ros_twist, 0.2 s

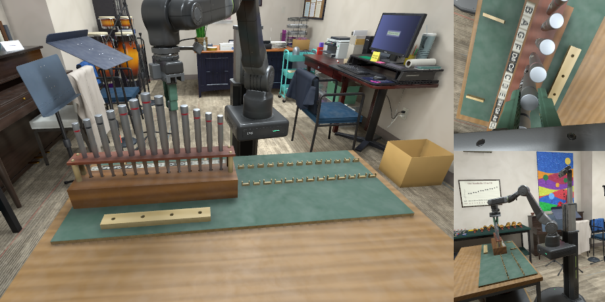R 501 -414 307, 1 0 -100, 95 30 1, 22. Base. Camera 1214 -416 541, -85 19 -48, 22 98 0

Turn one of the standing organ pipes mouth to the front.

twist: {linear: {x: 0.001, y: -0.002, z: 0.000}, angular: {x: 0.00, y: 0.00, z: 0.05}}
gripper: {position: 0.045}
cmd_vel: {linear: {x: 0.000, y: 0.000}, angular: {z: 0.00}}
